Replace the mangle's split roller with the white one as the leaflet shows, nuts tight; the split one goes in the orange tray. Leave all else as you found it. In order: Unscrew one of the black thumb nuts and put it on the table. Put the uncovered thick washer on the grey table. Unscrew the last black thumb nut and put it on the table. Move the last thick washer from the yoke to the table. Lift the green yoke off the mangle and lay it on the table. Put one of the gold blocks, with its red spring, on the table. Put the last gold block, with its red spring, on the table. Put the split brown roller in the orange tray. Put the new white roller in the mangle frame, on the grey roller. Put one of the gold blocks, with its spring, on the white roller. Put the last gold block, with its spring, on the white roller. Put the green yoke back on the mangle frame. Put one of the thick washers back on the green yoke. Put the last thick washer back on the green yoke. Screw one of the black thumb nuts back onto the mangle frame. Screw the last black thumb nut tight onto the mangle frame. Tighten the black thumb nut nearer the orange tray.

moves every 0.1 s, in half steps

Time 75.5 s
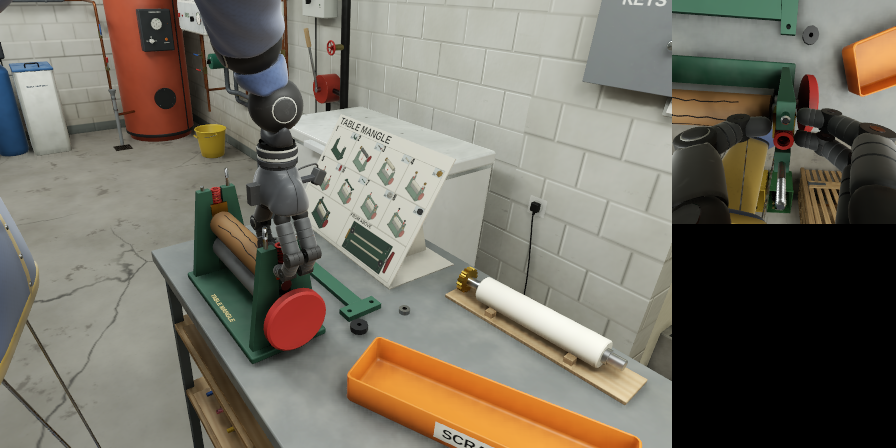C527 R478604415500600500556500417026t500474658i515523660m485523660e477461320

Rt500503500i500495500m500495500
Rt500504500i500495500m500495500
Rt500499500i500500501m500499500
Rt500502498i500499499m500498499
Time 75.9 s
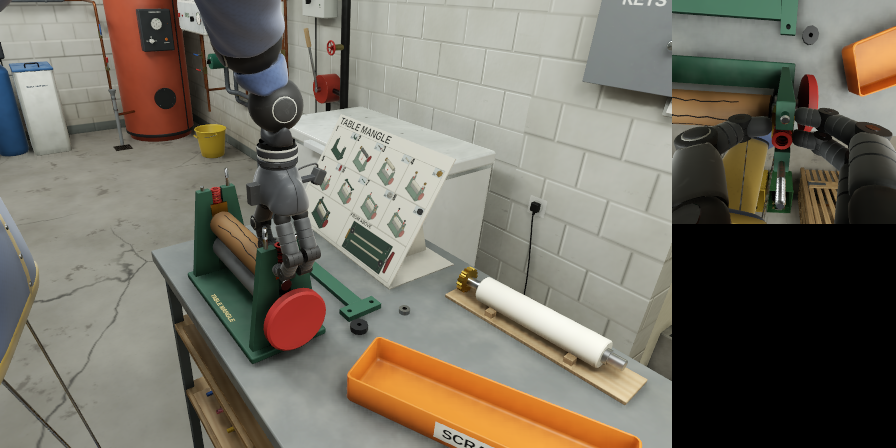C527 R478604414500600500556500417024t500475659i515521660m485521661e477461320

Rt500505497i500497498m500496498
Rt500507496i500495497m500495497
Rt500506497
Rt500507498i500494498m500493498
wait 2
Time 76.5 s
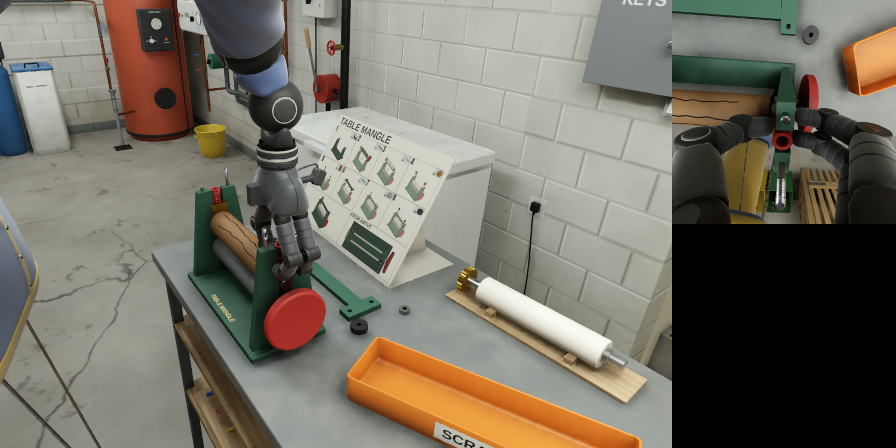C527 R478604414500600500556500417021t500477658i515521660m485520660e477461320

Rm500493497
R498492502
R498480502
R498458502
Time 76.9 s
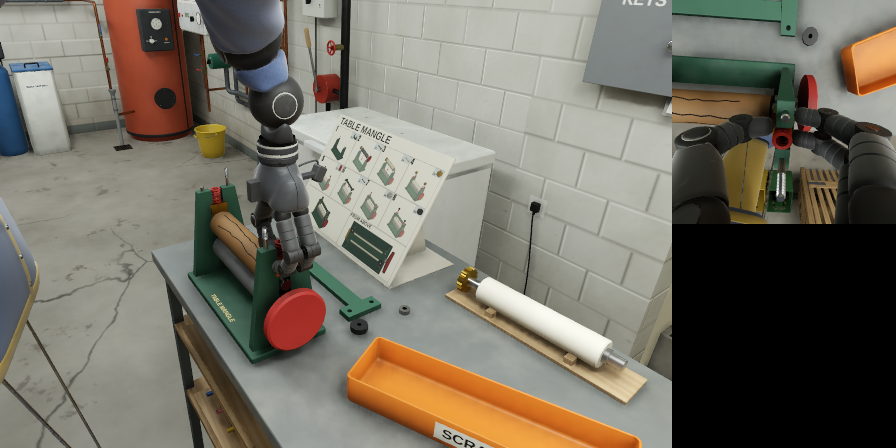C527 R478602415500600500556500417021t500476658i515520660m485520660e476461320

R498428500
R498408500e457460470
R502404502e455458474
R521420504e468470483
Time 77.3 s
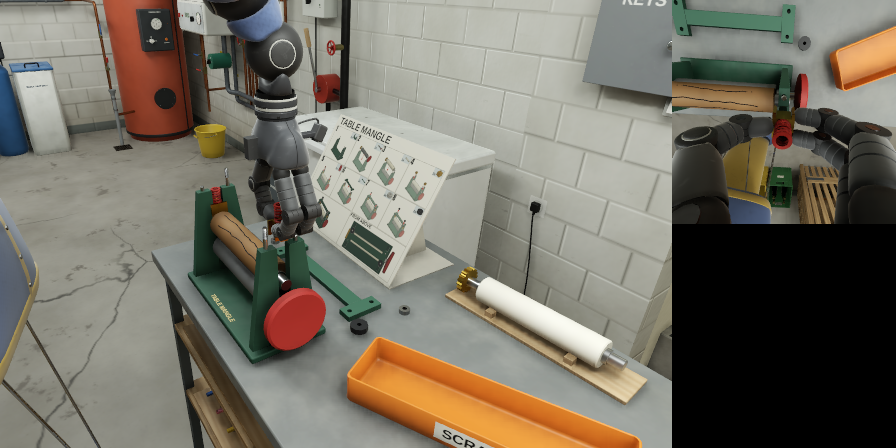C527 R479586414500600500556500417021t500476659i515520660m485520660e468453314

R555452509e492490497
R587486509e511508511
R614510511e526522523
R624528512e535530533
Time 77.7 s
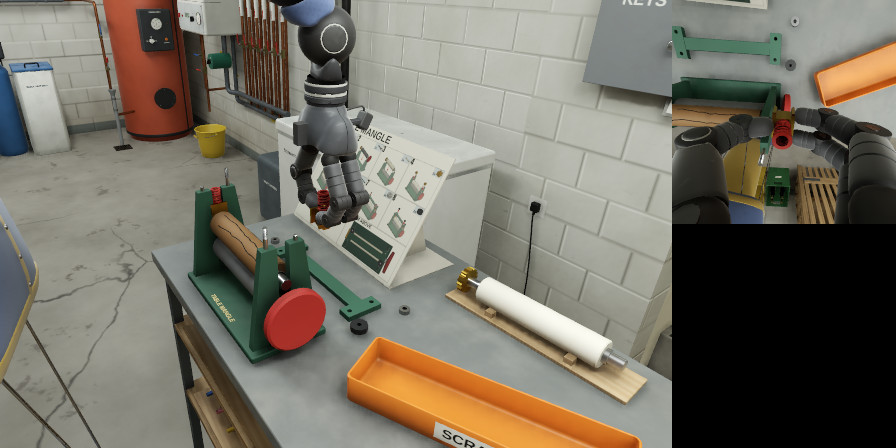C527 R499582416499600500556501417021t500476659i515520660m485520660e469453316

R620548512e544540540
R608568511e550550541
R591588509e556562539
R575606507e558570536
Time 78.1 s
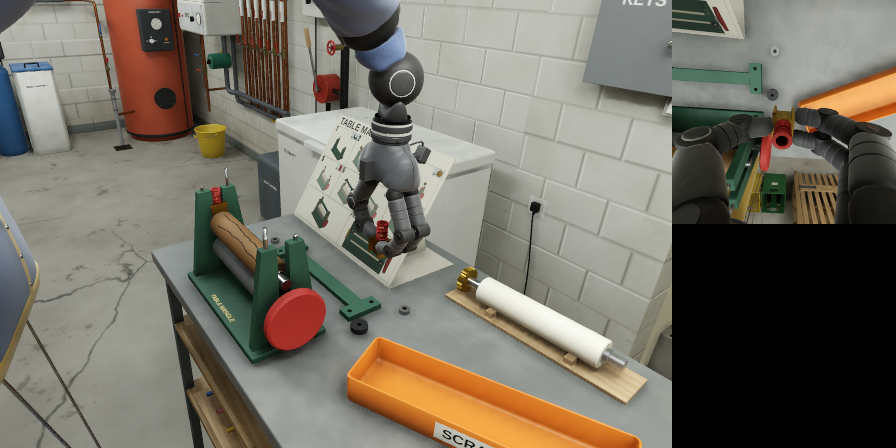C527 R521598418498600500556501417021t500476659i515520660m485520660e479463325

R555622507e558578532
R539628504502500496500e555580529
R522630504e553582525
R510622503e550586517
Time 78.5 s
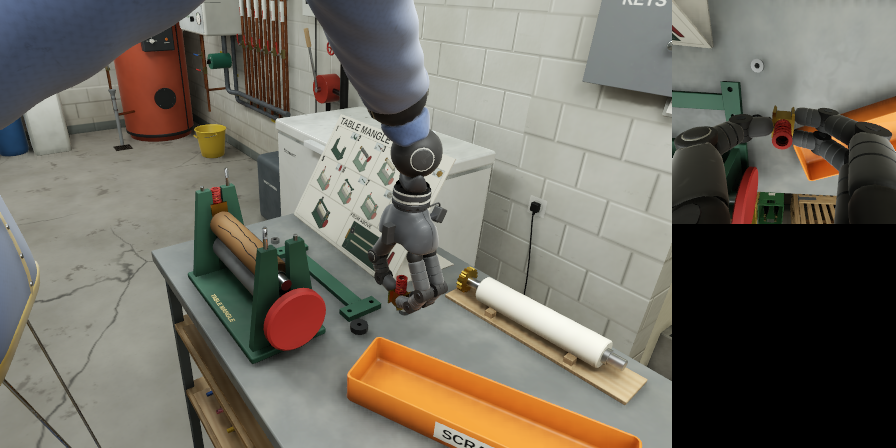C527 R529625418499600499556500417021t500476659i515520660m485520660e490478332

R502600504e550598495
R498572502e544596479
R496544500e530572479
R496524500e517544490
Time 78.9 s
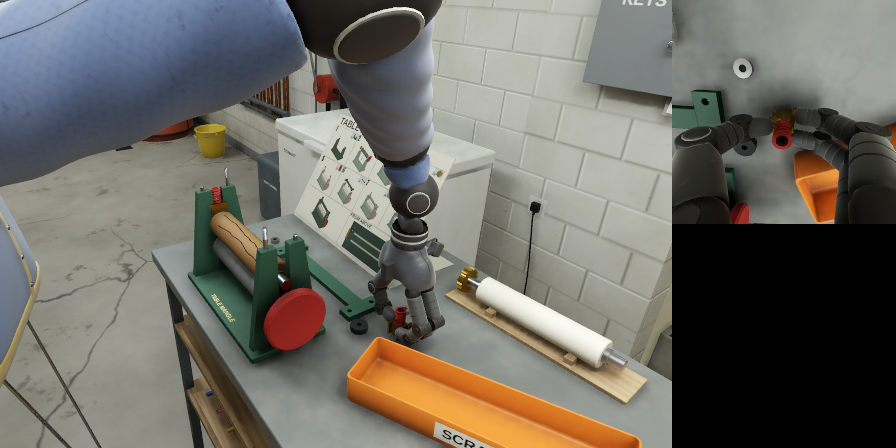C527 R530639418500600500556500417021t500476658i515520660m485520660e498495330

Re510524495
hold
hold
hold
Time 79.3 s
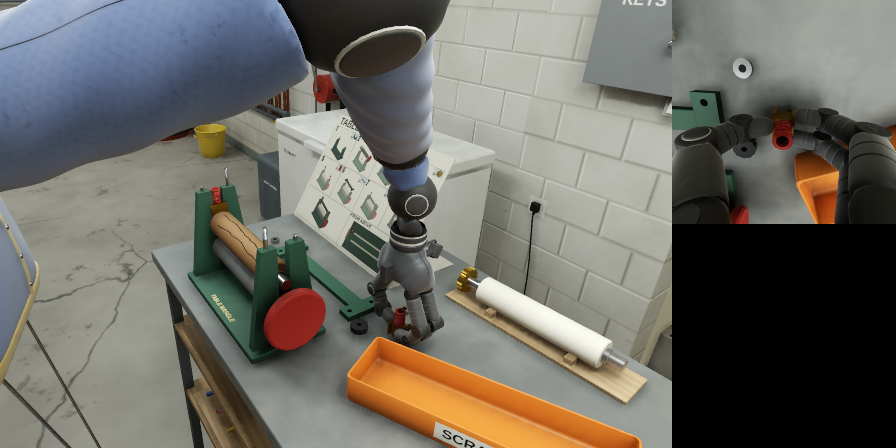C527 R530639418500600500556500417021t500477658i515520660m485520660e499497329

R496498502t500504498i500496498m500496498e504512498
R496494502t500501500i500499500m500499500e505516491
Rt500499500i500501500m500501500e505516493
R498490500t500498500i500503500m500502500
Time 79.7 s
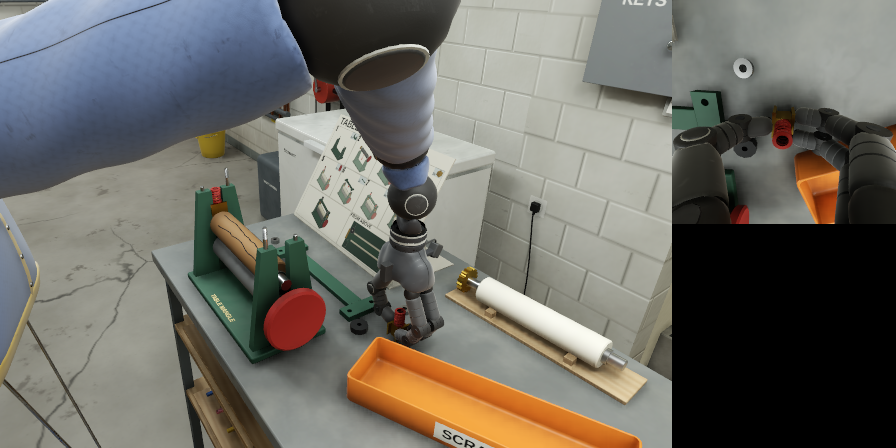C527 R530639418500600500556500417023t500475659i515521660m485521660e499499328

R498464500t500496500i500504500m500504500e501504486
R496430502t500494501i500507500m500508500e492482483
R492396505t500495500
R485372510
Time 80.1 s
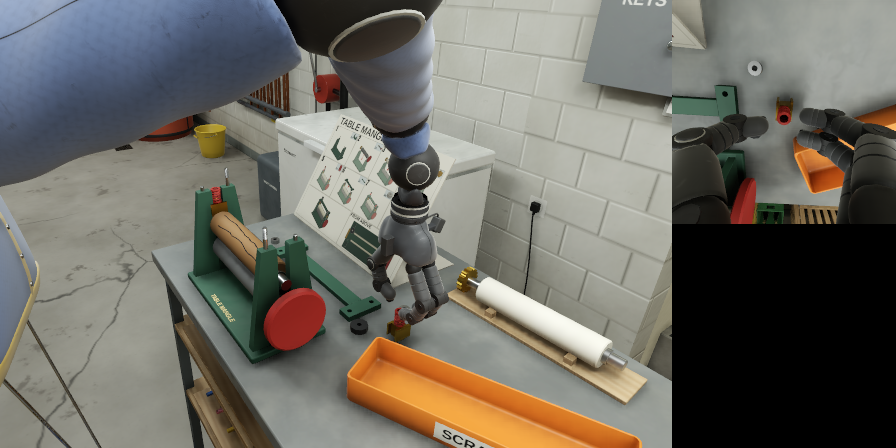C527 R529623419501600501556500417036t500469659i515528660m485528661e497494324

R468364519i500502500
R449370529e465430508
R430384541e466432520
R413398551
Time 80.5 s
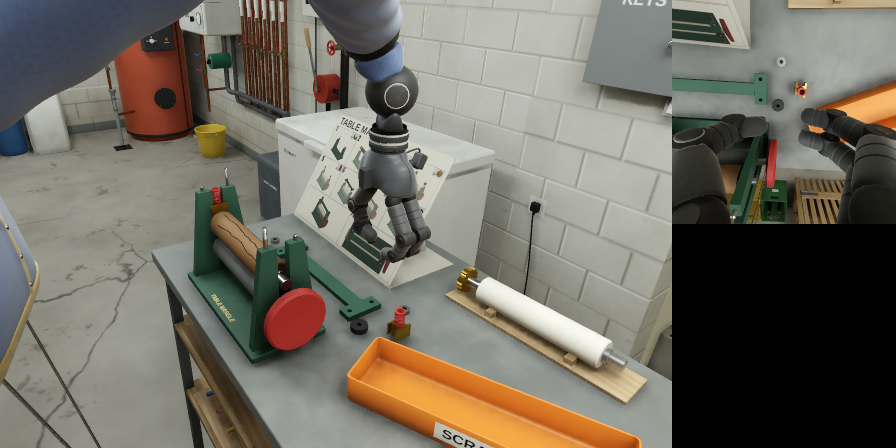C527 R518598425501600501556500417038t500469659i515529660m485529661e489479324

R399416558
R390430565e472454545
R384446568e469450555
R378456571e474458559
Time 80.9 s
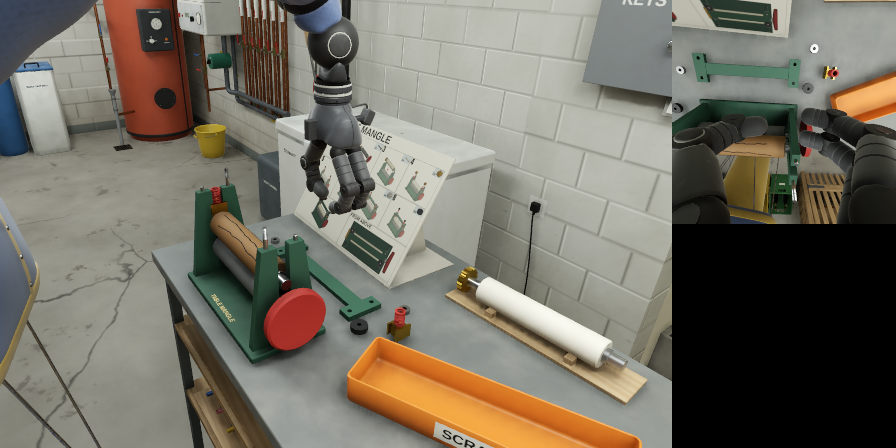C527 R496584438501600500556499417038t500469659i515529660m485529661e483467332

R376464571e482472562
R375474573e485482566
R377480573e485486572
R375486573
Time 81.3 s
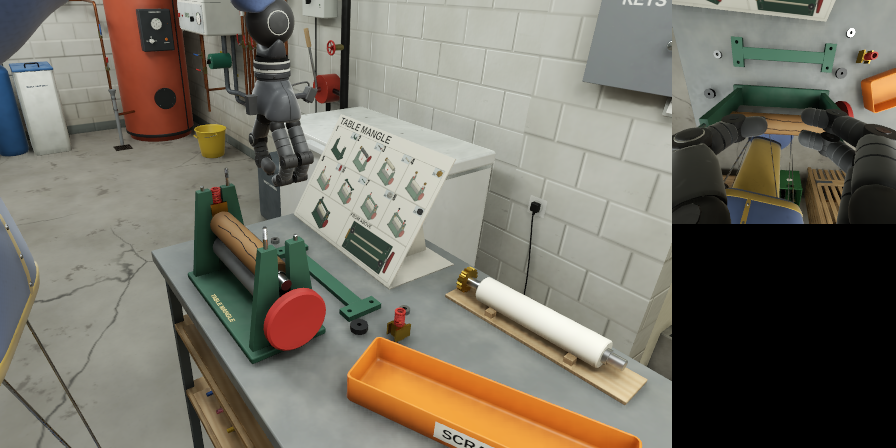C527 R471579453501600500556499417038t500469659i515529660m485529661e478461346

R373490573
R374498571
R386510566
R403526556e490512581
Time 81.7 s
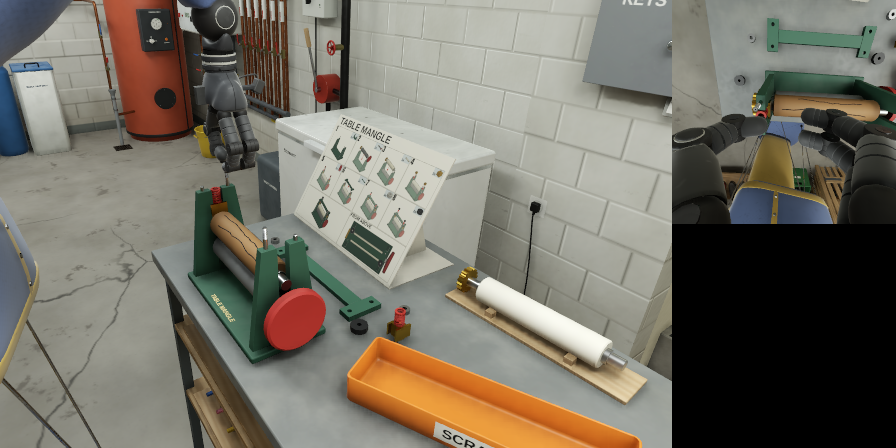C527 R447580468501600500556499417038t500469659i515529660m485529661e474460364

R434558539e505530568
R462586522e522550554
R485594508
R494584503
